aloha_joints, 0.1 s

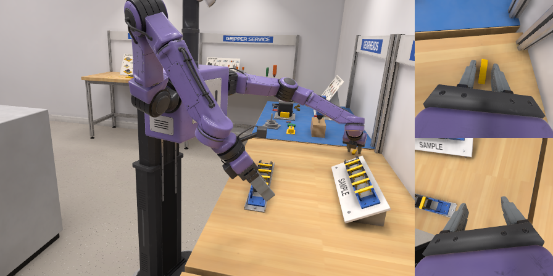R joints 163 24 -16 125 64 -27 70, 488 -292 160, 49 41 -77, 64 -77 0, 75. L joints 84 50 68 51 36 85 80, 587 623 23, 0 67 -75, 100 -1 0, 36. Torso joints 742. Base. Camera 775 -1033 537, -50 81 -30, 85 53 2
[1.461, 0.866, 1.183, 0.881, 0.621, 1.486, 1.395, 0.38, 2.847, 0.414, -0.286, 2.183, 1.109, -0.475, 1.216, 0.80, 0.742, 0.000, 0.000, 0.000]

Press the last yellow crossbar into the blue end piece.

[1.460, 0.863, 1.184, 0.877, 0.623, 1.486, 1.393, 0.00, 2.846, 0.414, -0.286, 2.182, 1.109, -0.475, 1.216, 0.80, 0.742, 0.000, 0.000, 0.000]
